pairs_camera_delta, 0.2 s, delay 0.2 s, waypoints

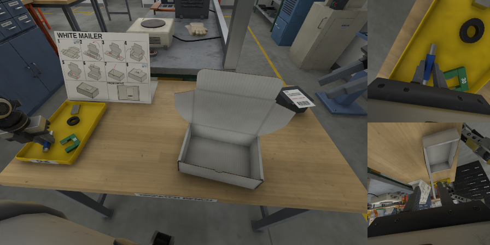R 335 -83 349, -69 34 64, -24 73 -64, 41. L -519 70 573, -5 53 85, 95 -23 19, 20. Base. Head 16 49. Camera 1297, 0 -66 -75

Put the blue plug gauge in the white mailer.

R: position x=+0 y=+0 z=+0 rotation rx=+0.2 ry=+0.0 rz=-0.2 | L: position x=+37 y=-33 z=-40 rotation rx=-0.1 ry=-0.1 rz=+0.0 grip=-20 | base forward=+0 left=+0 turn_left=+0.0
